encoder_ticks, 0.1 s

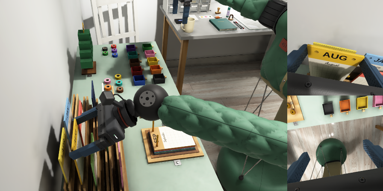R joints 107 52 -78 120 -69 106 -108, 608 -205 314, 0 0 -100, 0 -100 0, 110. L joints 96 48 -93 87 -136 43 -123, 1068 318 228, 90 -7 -42, -8 -100 0, 104. Torso joints 526. Camera 1006 752 684, -19 -76 -62, -97 24 1
3261,2641,1158,3410,1268,3252,816,110,3144,2591,985,3037,501,2532,651,104,526

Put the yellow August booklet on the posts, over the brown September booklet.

3261,2641,1158,3411,1268,3252,816,110,3177,2587,992,3029,549,2552,614,100,526
